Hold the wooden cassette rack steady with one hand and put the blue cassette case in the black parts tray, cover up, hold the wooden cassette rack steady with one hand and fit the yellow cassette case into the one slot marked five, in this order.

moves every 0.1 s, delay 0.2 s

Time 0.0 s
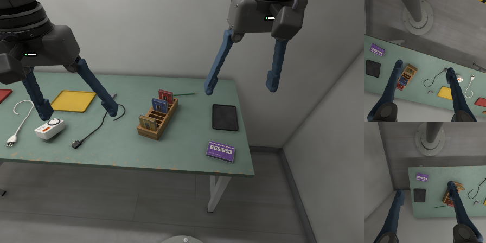C549 R529562324500600500400500492124e607517302 L443570313500600500400500492124e366529290

hold
R497503504500504501500 L501505503501501500500
R492508510500510502460 L503512507502503499500
R484517521501520503460 L505525515505505498500
R476526532501529505460 L508538523508508497500
R469533541501538506472 L510549530510510497500
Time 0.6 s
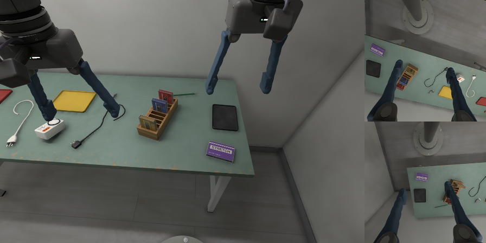C549 R526564327498600500400498503084e605519304 L444574316501600502400501495124e366531290

R465538545500542508500 L512556534511512497500
R463540547500545509500 L513560535512512497500
R463542548499546510500e475545524 L513562535513512497500
R463542549498546510500e473547522 L513562534513512497500
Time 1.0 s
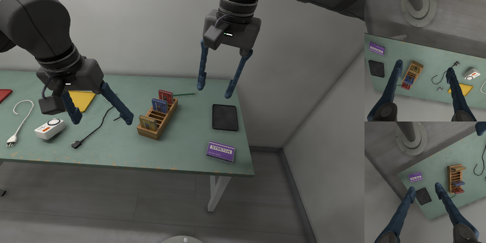C549 R513578344490599503417490554056e598530313 L448595328506599515401504510124e365541292

R463544549497545510500 L512562534513512498500
R463544549496545511500 L512562533513512498500
R463545549496545511500 L512561533513511499500
R463546549495545511500 L511557530512510499500
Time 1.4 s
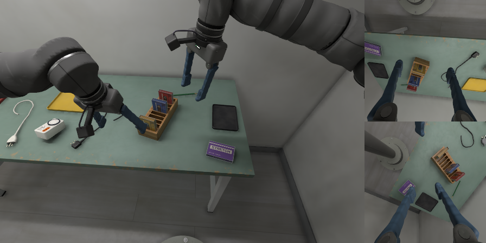C549 R501593360481598506458487590056e587546320 L452616340511595528403504524124e366552294

R463547549494545512500 L509551526511508499500
R465545546493542511500 L507541520509507499500
R469541541493537511500e464540503 L505530514507505500500
R475533533495530509500e470533500 L503518509
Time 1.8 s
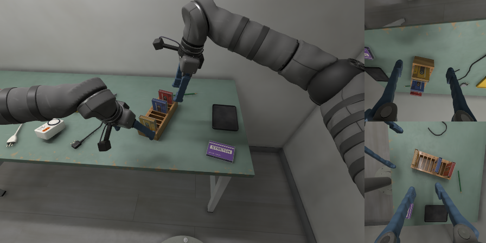C549 R490607375474596509504492600056e575560323 L455632348514592536406501533124e368562296

R482525525497522507500 L502509505
R488515516499514504500
R494508508
R498502503500503501500
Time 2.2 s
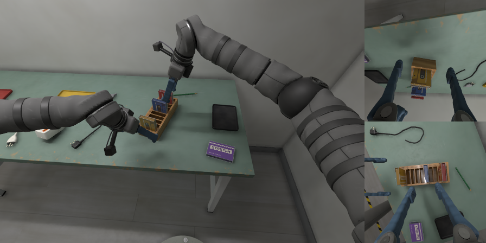C549 R482617385469594511534500594056e565569323 L456636350515591539406500535124e369565296

hold
R500500500
hold
hold
R496509502500500500476 L503508508
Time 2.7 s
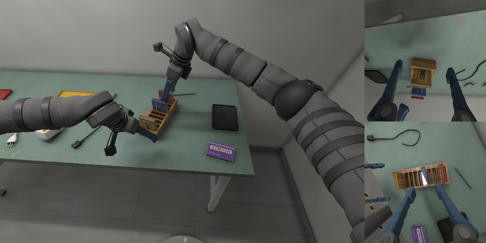C549 R482617385468594512536500593056e565570323 L456636350515591539406500535124e369565296

R492519503 L506517517
R487532505 L510528528500501500500
R484539506501500500500 L512533533
R485536506 L512531531
R488528505 L509524525
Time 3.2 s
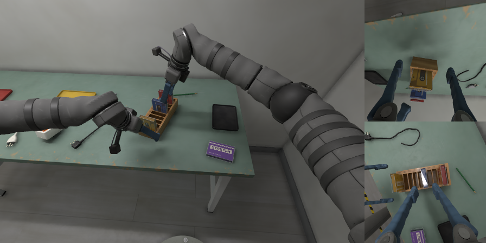C549 R478626387468594512536500593032e560574323 L459644358515591539407500536124e373569301

R494515503 L506514514501500499500
R497507501 L502506507
L501502502
R500501500500500500476 L500501500500500500465
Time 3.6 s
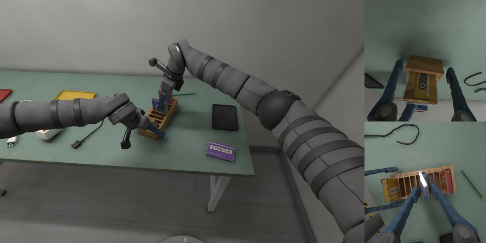C549 R475634388468594512536500593032e556577322 L461651364515591539407500536124e378573304

hold
R500500500 L500500500
hold
hold
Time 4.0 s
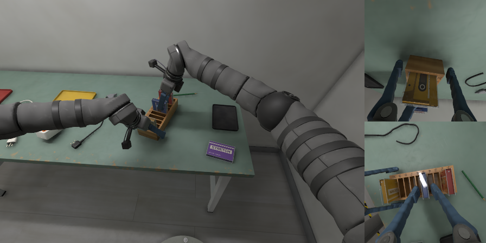C549 R475634388468594512536500593016e556577322 L461651364515591539407500536124e378573304

hold
hold
hold
hold
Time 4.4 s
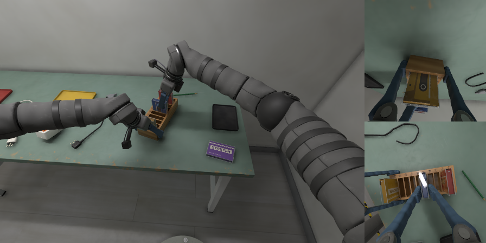C549 R475634388468594512536500593015e556577322 L461651364516591539407500536100e378573304

hold
R500493500
R500485500
R500473500
R500463500
R500452500e501475505
R504446499501500500500e506473505
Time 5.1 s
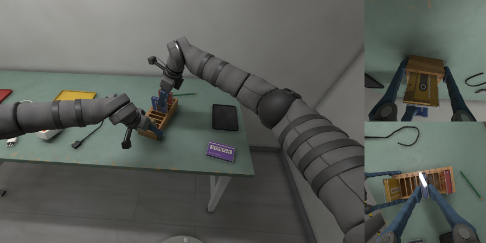C549 R475626388468594512536500593015e557573323 L461651364516591539407500536100e378573304

R525452492506498499500e536482502
R550464484511495499500e567493495
R570481476515493498500e589506486
R577493474516492497500
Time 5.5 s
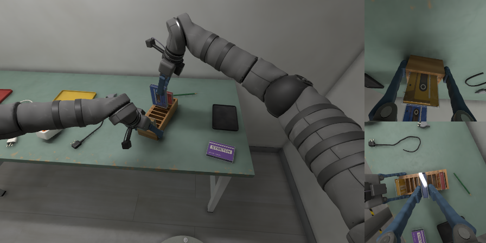C549 R479611386469594516535495594015e567566324 L461651364516591539407500536100e378573304

R577502478516493496500
R576507485516493496500
R575510496516493496500
R574512505516493495500
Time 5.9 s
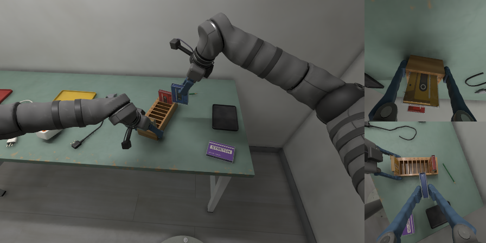C549 R505608379470590533526475593015e598570314 L461651364516591539407500536100e378573304

R571513517515494495500
R568515525515494495500e541514463
R565521530514495495500
R560527530513496496500
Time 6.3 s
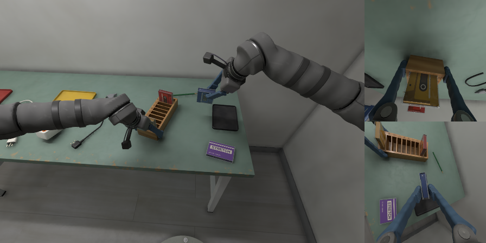C549 R533613383471583548516455588015e617573301 L461651364516591539407500536100e378573304

R548534525511497496500 L500500500
R534538518508498497500
R518535510
R507528504
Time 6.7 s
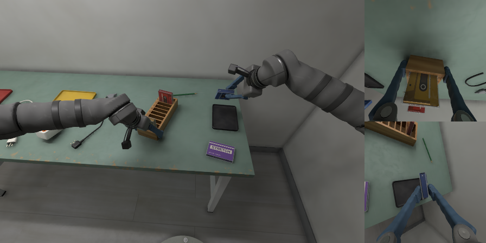C549 R549622391472577557510444582015e624580292 L461651364516591539407500536100e378573304

R502517501
hold
hold
hold
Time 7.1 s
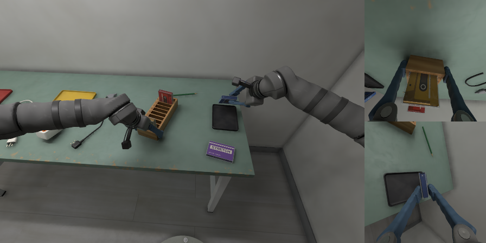C549 R552631393473576559509441581015e624583290 L461651364516591539407500536100e378573304

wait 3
R500507500501500500500
R499513499
R499518499
R499516499500500501539
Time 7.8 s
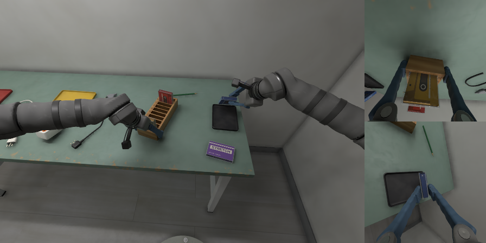C549 R552632393473576559509441580015e623584290 L461651364516591539407500536100e378573304

R500510500
R500505500500500500500
hold
hold
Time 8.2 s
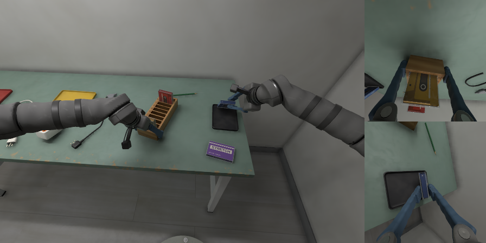C549 R552637393472576559510441580016e623586289 L461651364516591539407500536100e378573304

hold
hold
hold
R500504498
R500510497
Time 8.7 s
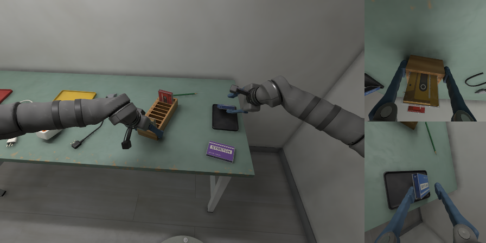C549 R552637393472576559509441580055e623586289 L461651364516591539407500536100e378573304

R500517494
R500522493
R499524492
R499522491
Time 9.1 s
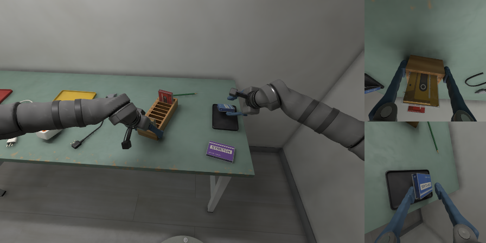C549 R552642391473576559509441580055e623588288 L461651364516591539407500536100e378573304

R498515488
R498507484
R498502481
R498500479
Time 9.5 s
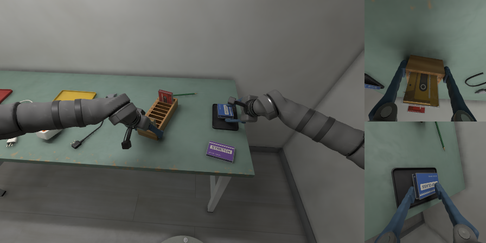C549 R551648386473576559509441580055e624591285 L461651364516591539407500536100e378573304

R498496479
R497490480 L500500500500500500523
R498483486
R498476493499500501500
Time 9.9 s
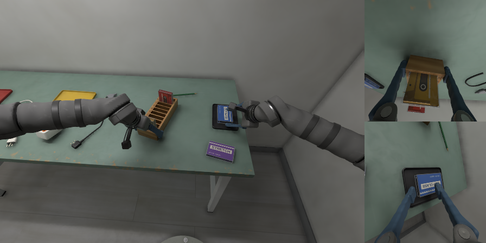C549 R551647380473576559509441580055e627590282 L461651364516591539407500536100e378573304

R491463502498500505500
R480455508497500511500 L500500500
R461460516494499520500
R445472523491499529500 L500499499
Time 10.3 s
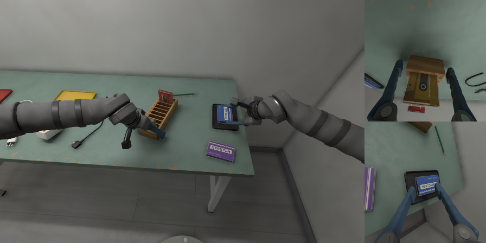C549 R548636379469575558513443581055e628587283 L461651364516591539407500536124e378573304

R434488528488499535500 L498494495
R430498530487499537500 L495487488
R430505530487498538500 L491475478
R432509529487498537500 L489464471
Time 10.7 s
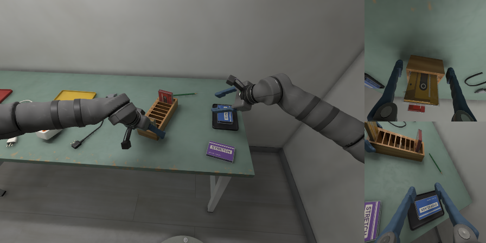C549 R524629389438563546531465589055e617593291 L460648362516591539407500536124e376572303

R439511526488498533500 L490452473
R447512522490498528500 L494446482
R460511517492498521500 L501449498
R472509512494499515500 L507458511498500501500
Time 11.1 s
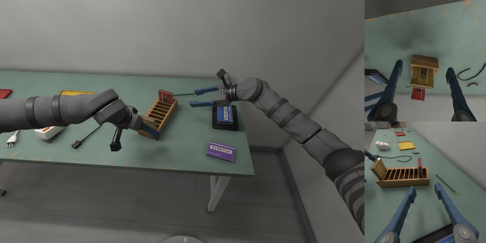C549 R506632397418544537536490593055e597604299 L457634354516590540407500536124e370564298

R484505507497500509500 L510474518
L509488518
L506497512
hold
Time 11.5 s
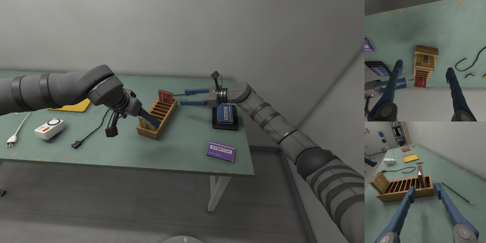C549 R498634400412534534536500593055e587608301 L460624358515591538407500536124e373558302

hold
hold
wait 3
R490501504 L501507502500500500462
R478503509 L501514505
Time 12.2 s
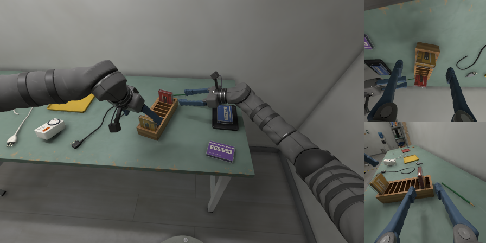C549 R498634400412534534536500593055e587608301 L461623360515591538407500536124e374558303

R464505514 L502523508
R457507517 L502527509
R459512516 L503526508
R467516513 L502520507
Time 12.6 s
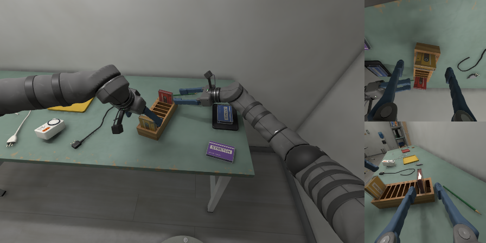C549 R486636405412534534536500593055e578607305 L461631363515591538407500536086e375561304

R480519507 L502512504
R491517503 L501505502500500500500
R498512501 L500502500
hold
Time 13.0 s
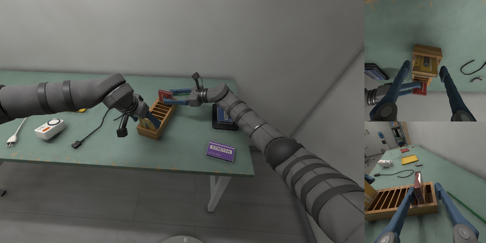C549 R479641407412534534536500593055e566606308 L462635364515591538407500536086e377564305

R500502500
R500501500499500500492 L500500500500500500471
hold
hold
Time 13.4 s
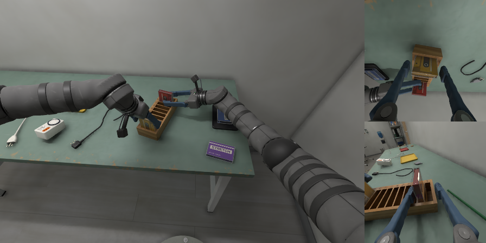C549 R479643407412534534536500593055e566606308 L462635364515591538407500536086e377564305

hold
hold
hold
hold
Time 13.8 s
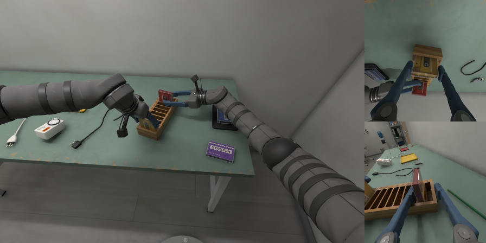C549 R479643407412534534536500593052e566606308 L462635364515591538407500536068e377564305

R500500500500500500494
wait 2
L500494500
L500487500
L500476500
L500468500
L500459500
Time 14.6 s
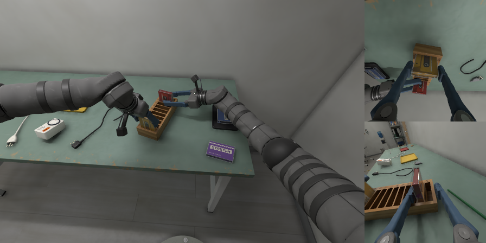C549 R479643407412534534536500593052e566606308 L462632364515591538407500536068e377562305

L502457504501500500500
L511466524508500500500e508490508
L521481545515500499500
L525497555519500499500
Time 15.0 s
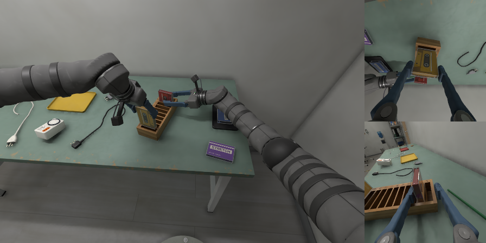C549 R479643407412534534536500593052e566606308 L463618366515590540407499536068e377556306

L523507551519500498500
L516514535514500498500
L509517519508500499500
L503513508
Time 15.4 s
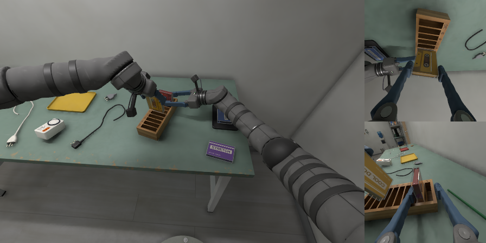C549 R479643407412534534536500593052e566606308 L470619383516580557407494535068e384560311

L501507502
hold
hold
hold
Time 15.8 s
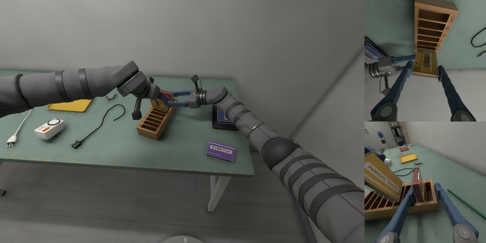C549 R479643407412534534536500593052e566606308 L471622385516579560407493535068e385563312

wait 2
L500501499
L501503498
L501505498
L501506499
L501505498
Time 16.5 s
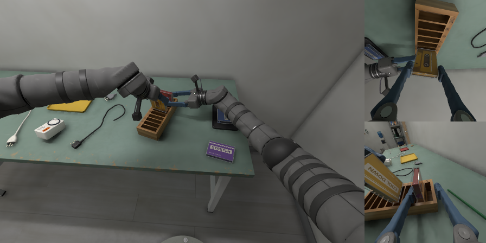C549 R479643407412534534536500593052e566606308 L472623385516579559407493535068e385563312

L501503498
L501503502494500500500
L501504508486500501500e514488510
L501505513480500501500e522480516
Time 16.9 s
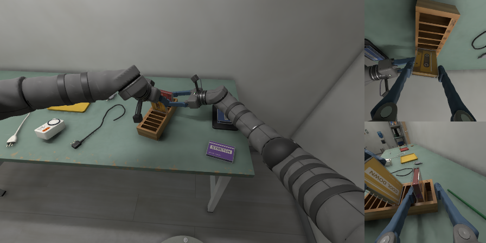C549 R479643407412534534536500593052e566606308 L472624384516579559407493535069e386564312

L501505514480500501500e525481517
L501503510487500501500
hold
hold
